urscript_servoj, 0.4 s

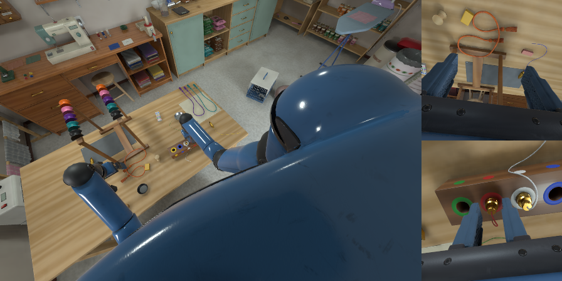R joints -2 17 71 -2 -87 6, 541 -207 87, 2 -3 -100, 7 100 -3, 31. L joints 2 4 123 1 -106 -2, 496 230 283, 34 0 -94, 0 100 0, 94. Torso joints 830. Camera 83 -38 937, 38 -28 -88, -59 -81 0
servoj([-0.0346, 0.2926, 1.2474, -0.0324, -1.5216, 0.1071]) # right
rq_move(170) # right
servoj([0.0430, 0.0680, 2.1382, 0.0166, -1.8537, -0.0391]) # left
rq_move(0) # left
set_torso([0.830])

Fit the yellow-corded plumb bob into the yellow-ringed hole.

servoj([0.0678, 0.2420, 1.3872, -0.0266, -1.5187, 0.0127]) # right
servoj([0.0408, 0.0691, 2.1370, 0.0151, -1.8540, -0.0376]) # left
